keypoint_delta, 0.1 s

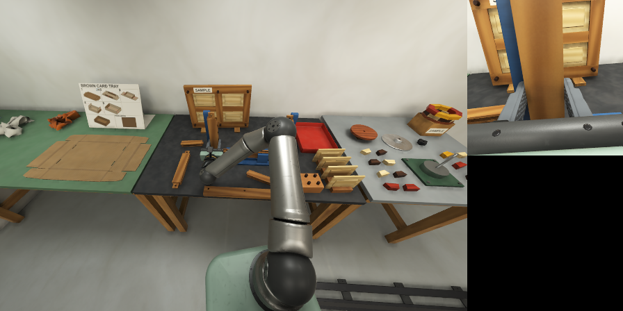R -102 566 630, 5 0 100, 100 -1 -5, 45. Base. Head -9 47. Camera 704, 0 73 68, 100 0 0

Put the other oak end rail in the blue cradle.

R500505500510499499490499500 B500500500
